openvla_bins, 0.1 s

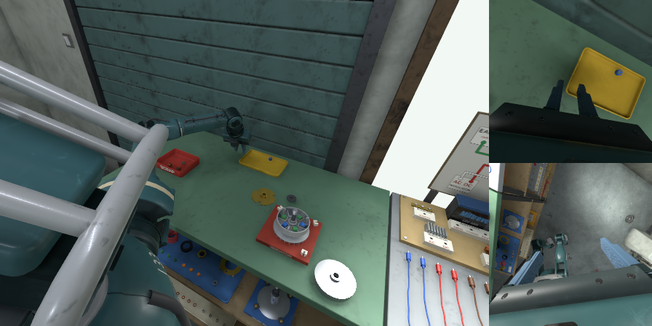R 193 334 82, -4 81 58, 17 58 -80, 110. L -20 -64 1047, 12 51 85, 96 17 -24, 27. Base. Camera 633, 4 -81 -58

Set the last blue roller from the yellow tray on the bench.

128 128 128 128 128 128 255 147 127 131 135 134 129 62 128 128 128
